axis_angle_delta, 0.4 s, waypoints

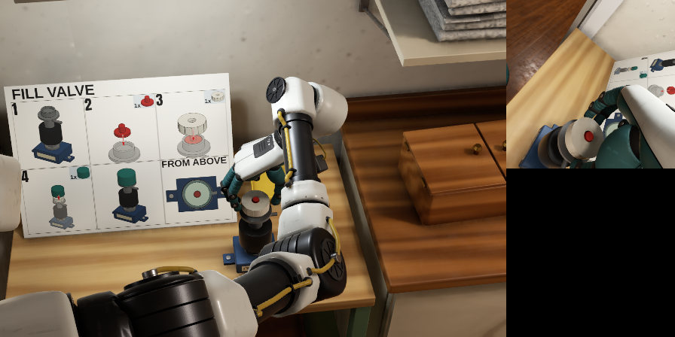R 467 -439 162, 1 0 -100, 25 97 0, 53, tips 15 13 124, 23 80 125, 6 81 126, -10 40 66, -21 39 60. Base. Camera -410 -112 1187, 66 -24 -71, -34 -94 0

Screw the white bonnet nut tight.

position: -0.2 0.0 0.0; rotation: -0.02 0.07 1.00 4.4; gripper: 3.1; thumb: 0.0 0.4 0.0; index: 0.0 -0.7 0.0; middle: 0.0 -0.9 0.0; ring: 0.0 0.0 0.0; little: 0.0 0.0 0.0
base: 0.0 0.0 0.0
